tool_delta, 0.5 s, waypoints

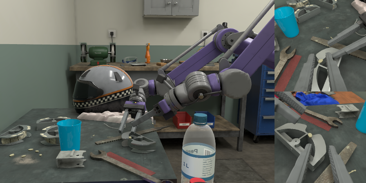R -35 304 883, -23 50 -83, -96 0 27, 35. L 2 253 822, -75 57 35, 42 0 91, 22. Camera 347, 0 18 98, 100 -1 0

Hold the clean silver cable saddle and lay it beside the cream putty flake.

R496500507500500500500 L494500510500500500500
